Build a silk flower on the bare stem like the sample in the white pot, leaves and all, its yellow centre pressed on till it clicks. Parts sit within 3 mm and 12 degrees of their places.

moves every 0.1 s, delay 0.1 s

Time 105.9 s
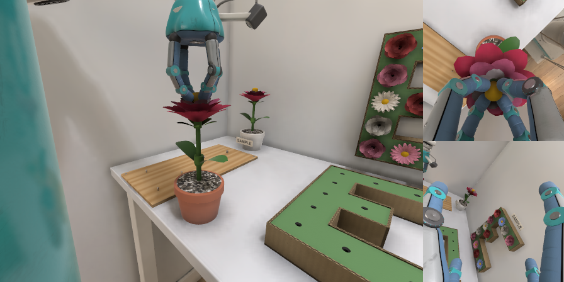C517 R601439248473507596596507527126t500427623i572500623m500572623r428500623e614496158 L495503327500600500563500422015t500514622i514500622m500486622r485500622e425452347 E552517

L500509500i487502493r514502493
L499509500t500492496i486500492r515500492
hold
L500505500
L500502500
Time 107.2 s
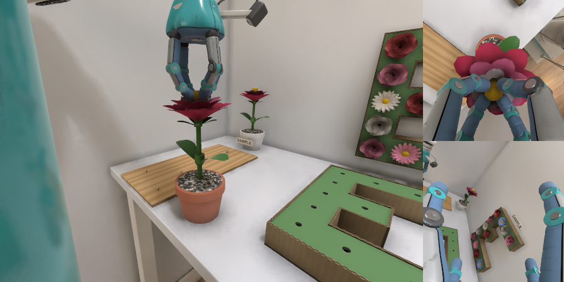C517 R601439248473507596596507527126t500427623i572500623m500572623r428500623e613496158 L495502326500600500563500422016t500515622i515500622m500486622r485500622e425451347 E552517

L499499500
L499502499
L499501499
hold
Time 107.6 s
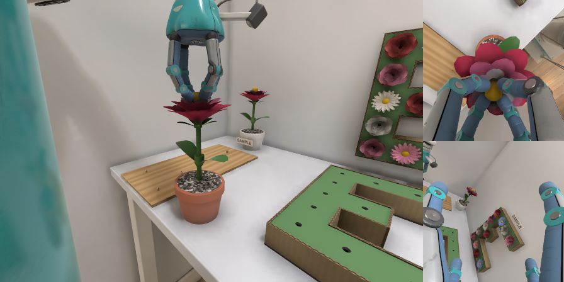C517 R601439248473507596596507527126t500427623i572500623m500572623r428500623e613496158 L495502326500600500563500422016t500515622i515500622m500486622r485500622e425452347 E552517

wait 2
Lt500493497i489500495m500512494r512500494
Lt500498499i496500498m500504498r504500498
Lt500501500i501500500m500499500r499500500
Lt500502500i502500500m500498500r498500500
Lt500503500i503500500m500497500r497500500
Lm500498500
Lt500501500
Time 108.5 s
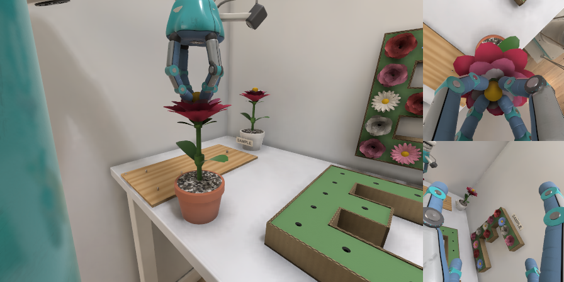C517 R601439248473507596596507527126t500427623i572500623m500572623r428500623e613496158 L495503326500600500563500422022t500518622i518500622m500483623r482500622e425452347 E552517

Lm500497500r498500500
hold
Lm500498500
hold
